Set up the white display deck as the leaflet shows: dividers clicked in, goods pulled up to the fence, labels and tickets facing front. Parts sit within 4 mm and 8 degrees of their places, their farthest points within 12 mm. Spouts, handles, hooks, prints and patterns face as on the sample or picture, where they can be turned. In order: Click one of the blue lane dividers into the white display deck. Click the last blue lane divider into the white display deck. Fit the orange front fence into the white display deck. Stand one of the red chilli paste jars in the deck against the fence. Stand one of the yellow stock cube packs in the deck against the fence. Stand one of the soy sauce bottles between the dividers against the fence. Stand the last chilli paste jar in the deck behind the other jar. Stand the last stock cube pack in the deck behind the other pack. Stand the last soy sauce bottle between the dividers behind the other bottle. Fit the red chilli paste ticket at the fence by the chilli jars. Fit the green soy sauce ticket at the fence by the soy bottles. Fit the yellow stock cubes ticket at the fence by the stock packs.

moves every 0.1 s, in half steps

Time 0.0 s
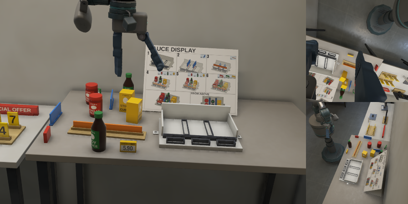C523 R483567447500600500400500497090e422462385

R497498497
B501498504
B505492515
B510484531
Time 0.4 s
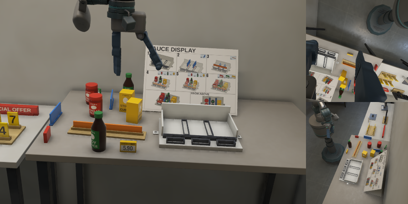C523 R482566450500600500400500495090e422462387

R502498501 B515475546
B519469559
B522464569
B525461576
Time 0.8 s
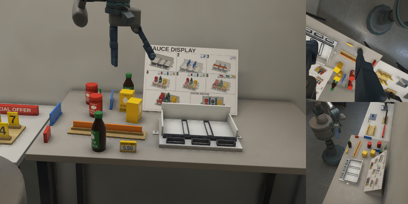C523 R478567469500600500402500481090e428463399

B526459579
B527459578
B525461574
B522465566
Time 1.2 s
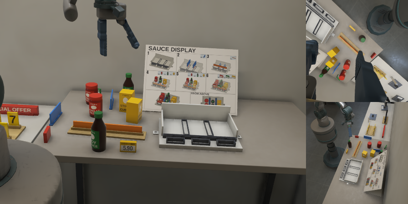C523 R465567496500600500408500460090e431462416

B518471556
B513478543
B508486527
B504493511
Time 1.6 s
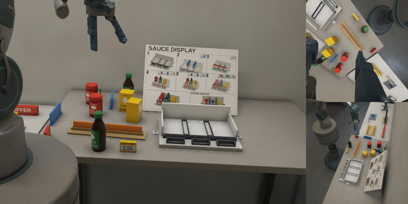C523 R455567510500600500414500448090e432462426

hold
hold
hold
hold
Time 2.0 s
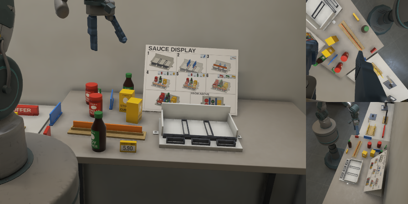C523 R455567510500600500414500448090e432462427

R488488505503504500460
R474478512508508499460
R455472525514514499460
R442476532518520500500
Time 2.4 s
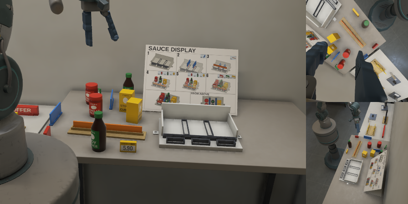C523 R449563514501600506411503455061e430461425

R431482542522524502460
R426484545523526504480
R425486546525526505500
R423488548526526503500
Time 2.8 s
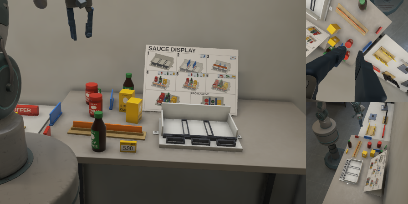C523 R435560524501598521404507472030e425460423

R423492548526526506500
R422492547526526506500
R423496545525526508500
R424498544525524508500
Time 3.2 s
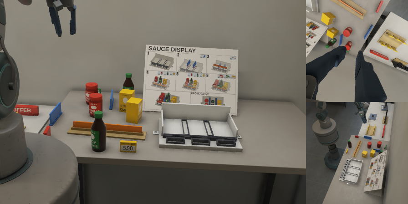C523 R421560533503594535401507489030e421460423

R430502543524522509500
R437504538522520511500
R453510528516514508500
R467512517512510505500
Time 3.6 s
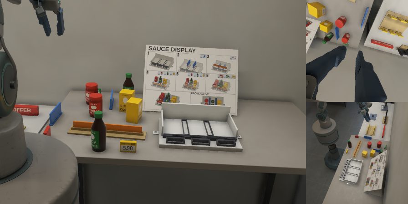C523 R408562541503588548400501505030e417461426

R484508507
hold
R500498497502500501500
hold
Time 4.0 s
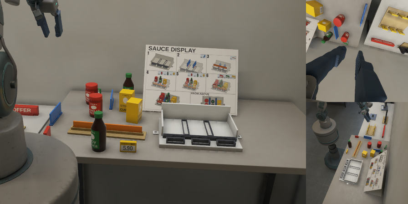C523 R407563542503587550400500506030e416462427

hold
R498500496
R498506496e500510503
R498514496e500520503
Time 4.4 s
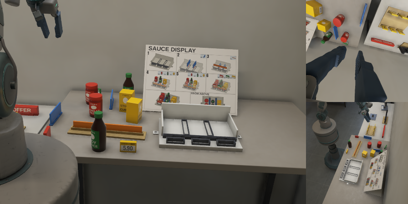C523 R406564542503587550400500506030e416462427

R500524497e500530503
R500532497e500538503
R500542497e499544504
R500550497e499548507
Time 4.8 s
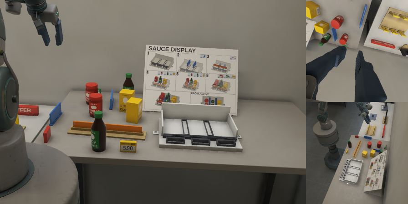C523 R406572542503587550400500506030e416469427

R500552497e499548507
R500550497e499548504
R500542497e499548502
R498540496e500546500
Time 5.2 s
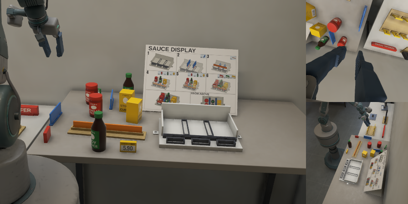C523 R407581542503587550400500506030e416479427

R498540496e499546502
R500544497e499546504
R500542497e500546503
R500542497e500546503
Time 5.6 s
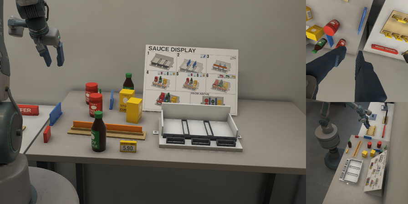C523 R407591542503587550400500506030e416488427

R500540497e499546502
R500542497e499546504
R500542497e500546503
R500540497e499546502
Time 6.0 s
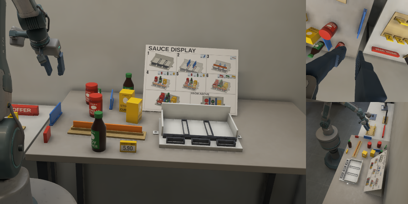C523 R407600542503587550400500506030e416496427

R500540497e499546502
R500542497e500546503
R498542496e499546502
R500544497e499548504
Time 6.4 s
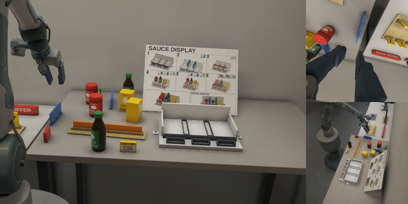C523 R406609542503587550400500506030e416506427

R500542497e500546503
R500542497e500546503
R498540499e499546502
R498542499e500546503
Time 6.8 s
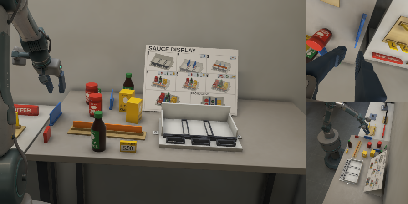C523 R407618542503587550400500506030e416515427

R500540497e499546502
R500542497e499546502
R500538497e500546500
R500534497e500546500
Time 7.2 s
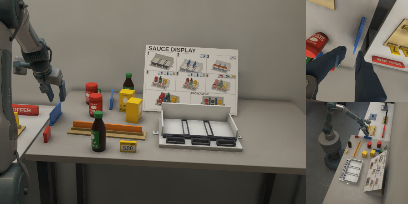C523 R407626542503587550400500506030e416524427

R500524497e500538497
R500514497e500524500
hold
R500500497
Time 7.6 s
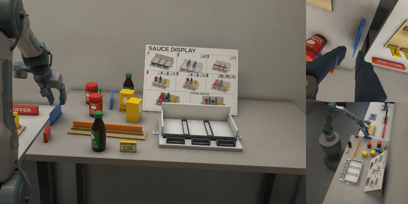C523 R407629542503587550400500506030e416529426

hold
hold
hold
R494504495
R492512494
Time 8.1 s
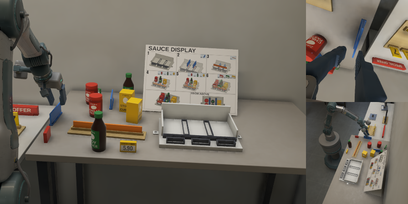C523 R406630542503587550400500506030e416529427

R494522495
R498530499
R503542503
R506548502500500500489
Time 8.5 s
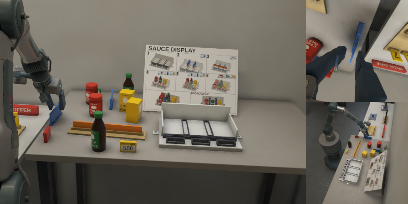C523 R406636542503587550400500506030e415530430

R509540502
R510524501
hold
R503502497
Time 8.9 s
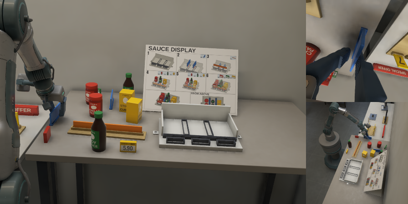C523 R408643542503587550400500506019e415532433

hold
R500498497500500500481
hold
hold
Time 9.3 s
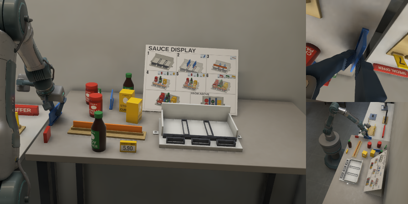C523 R408643542503587550400500506005e415532433

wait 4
R500496497
R498494496
hold
hold
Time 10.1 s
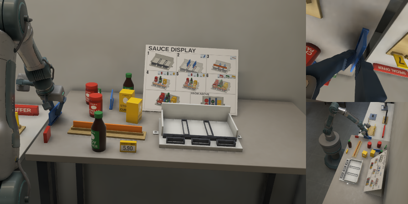C523 R407642542503587550400500506005e415532433

R500496497
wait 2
R503476497
R505454497
R517426496
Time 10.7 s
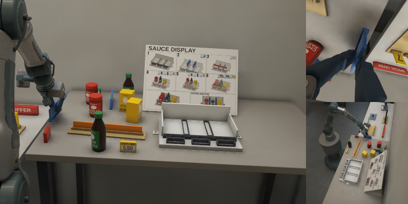C523 R408637542503587550400500506005e416531431

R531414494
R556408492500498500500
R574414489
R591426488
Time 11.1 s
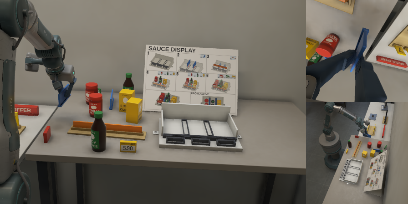C523 R420620541502587550400500505005e420527422

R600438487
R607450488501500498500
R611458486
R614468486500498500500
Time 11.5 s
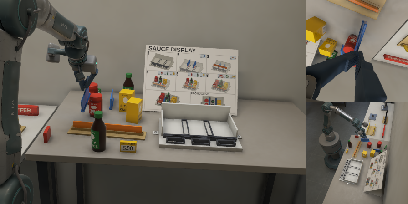C523 R442611539502586550400500505000e425525417

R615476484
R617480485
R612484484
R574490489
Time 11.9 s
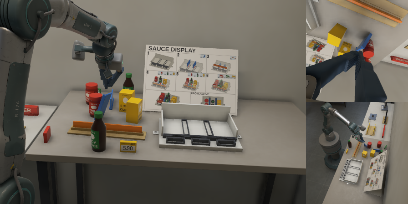C523 R462607537501587550400499504000e431526418

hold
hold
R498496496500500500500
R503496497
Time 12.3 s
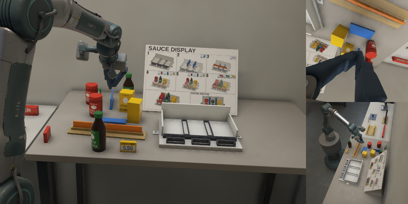C523 R466607536501587550400499504000e433526418

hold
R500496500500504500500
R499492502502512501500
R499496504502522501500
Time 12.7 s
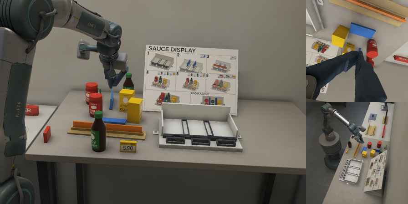C523 R466606537503586550400498509000e433526418

R500502506502528501500
R502512507502534501500
R504514508502538501500
R504518508500540503500
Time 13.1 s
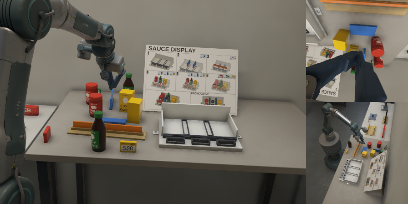C523 R467609539514586548405497532000e431527420

R505518509500540503500
R504520508500540503500
R504522508502540501500
R502522507502540501500
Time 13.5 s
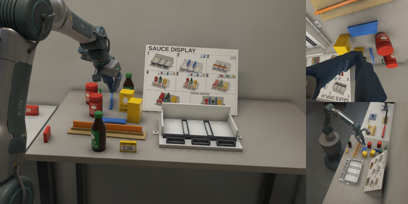C523 R468614541525587543418495557000e430528425

R502522507500540503500
R501524508502540504500
R504526508500540503500
R502526507500540503500
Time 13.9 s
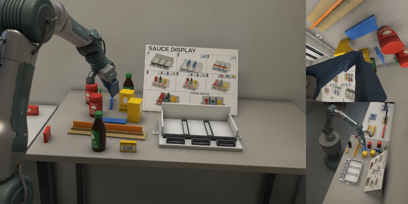C523 R468620543533588535437493577000e430531431

R502524507499542504500
R502526507499540504500
R502528507499540504540
R502530507500540503540
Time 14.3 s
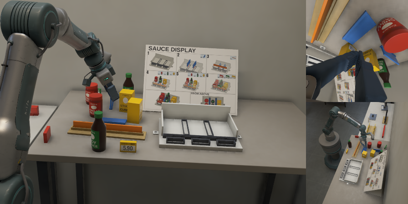C523 R469626545539589524461493592000e430536440

R500530506500540503540
R499530507499540504540
R499532507499540504540
R500532506497536503531
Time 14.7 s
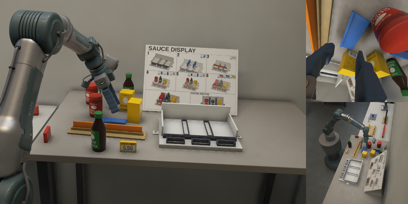C523 R469633547541590511489493599072e430542449

R499532504497532503500
R500528503499526502500
R500528503500520503500
R500518500502512501500
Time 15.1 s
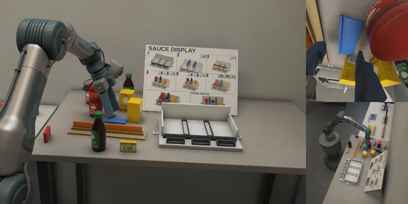C523 R469639548541591503506494600076e431548456

R500508497500506500500
hold
hold
hold
R498504499502498501500
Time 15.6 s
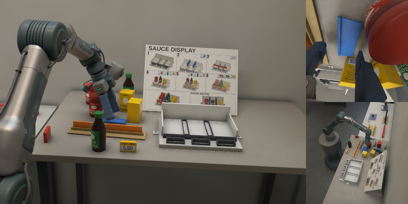C523 R469640548541591503507494600076e431549457

R497514497
R498522493
R498524490500500500489
R499518489
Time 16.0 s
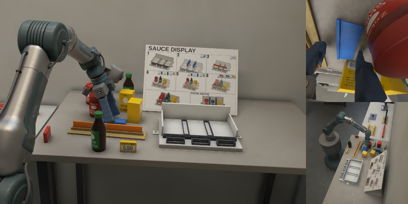C523 R469644547540591503507494600077e431549458

R499510489
hold
R500498494
hold
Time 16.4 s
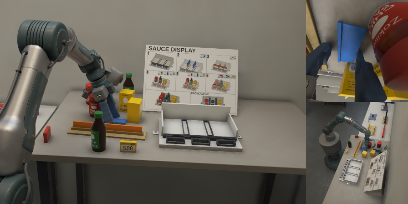C523 R469646546540591503507494600066e431549457

R500498497500500500460
R500496497500500500460
R500496497500500500460
R498496499500500500490
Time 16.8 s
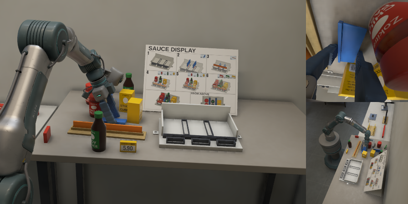C523 R469646546540591503507494600050e431549457

R500496497500500500490
R500496497502500501490
hold
hold
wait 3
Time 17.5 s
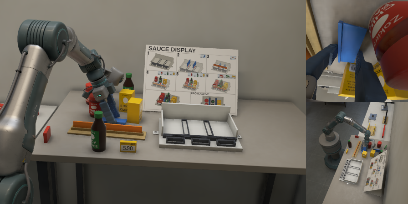C523 R469646546540592504507493600050e431549457

R498476499
R498452499
R500422497
R501406496498498499500
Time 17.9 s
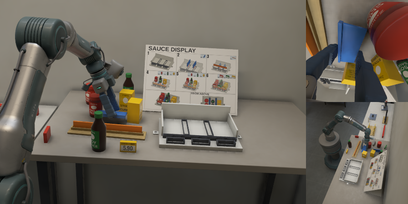C523 R469636546540592504507493600050e431547455

R504390495500496497500
R507390495500492494500
R517416489498482490500
R527450486497470485500
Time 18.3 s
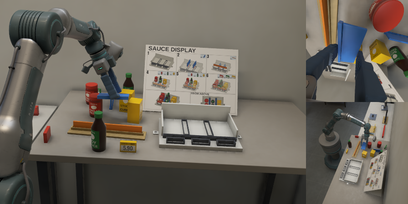C523 R470618546543590506500494600050e430542449

R534476484495464481500
R533486483495464481500
R533492483493464481500
R533492483491464482500
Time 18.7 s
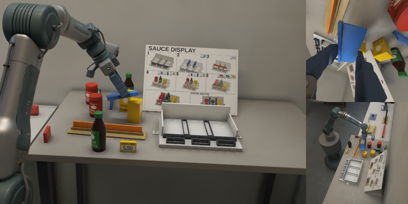C523 R477615543552584515474499597050e430537442

R533494483490466484500
R533494483490466484500
R533496483489466483500
R531494484489466483500
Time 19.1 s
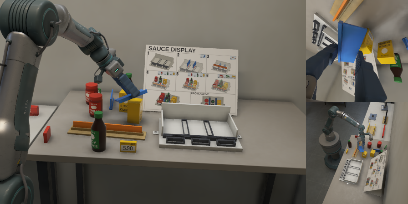C523 R485615540557579523450512586050e430534437

R531496484489466483500
R533496483486466483500
R531496482484466482500
R530496483483468483500
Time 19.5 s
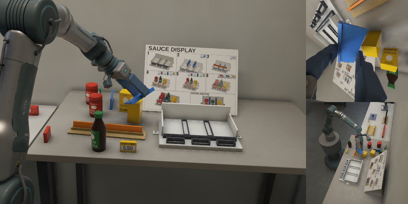C523 R491614537561574529433527569050e431532432

R531496482483468483500
R533498483482470485500
R531498482480470483500
R533498483480470483500
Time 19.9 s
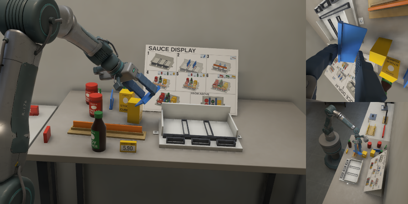C523 R498615534562571533424543549050e433531429

R531498482480470483500
R531498482477470484500
R531498482477472484500
R531498482474472484500
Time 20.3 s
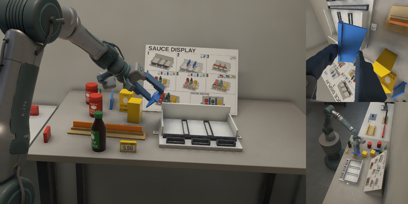C523 R504615531563569535422558525050e435530427

R531498482474474484500
R531498482474474484500
R531500482474476484500
R531500479472476484500
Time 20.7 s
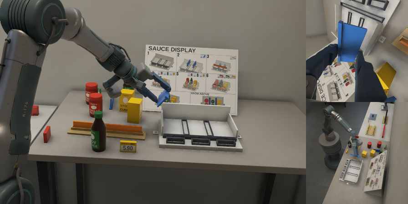C523 R510615528564568534427569499050e437530426

R530500480472476484500
R532500480470478486500
R532500480469478484500
R532500480469480484500
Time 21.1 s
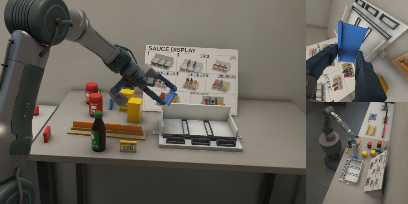C523 R517616524567568530437573473050e439530427

R532500480469480484500
R531500482469482484500
R530500480469482484500
R531500479467484483500
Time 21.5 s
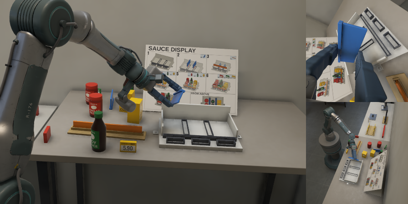C523 R523617521570567524450571449050e441531428

R532500477466484485500
R532502480466486485500
R532502480466486485500
R532502480464488483500
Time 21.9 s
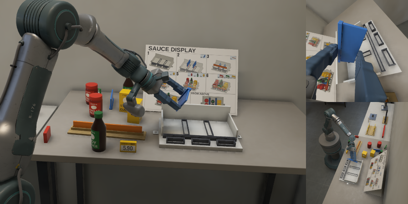C523 R530618517575564516464560429050e443533431

R532502480463488485500
R531502479463490485500
R532502477463490485500
R534502479464492483500
